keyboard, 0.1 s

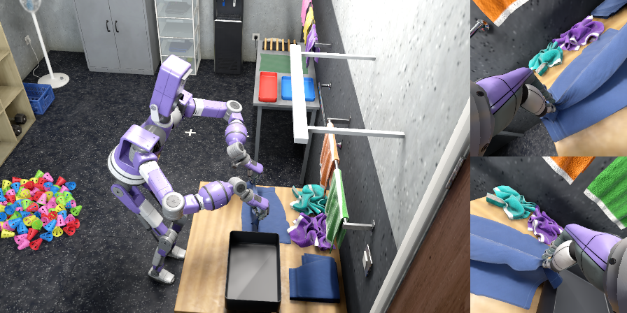R 147 1472 1283, 3 100 0, 100 -3 -8, 0, tips 14 38 125, 22 51 126, 3 51 125, -12 47 122. L 138 1527 1556, 3 100 0, -99 3 13, 0, tips 15 -36 125, 21 -50 126, 2 -49 125, -13 -47 122. Base. Camera 2391, 1 66 75, 100 -2 0

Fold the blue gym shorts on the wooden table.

R> d10 f8 s1 L> d5 f4
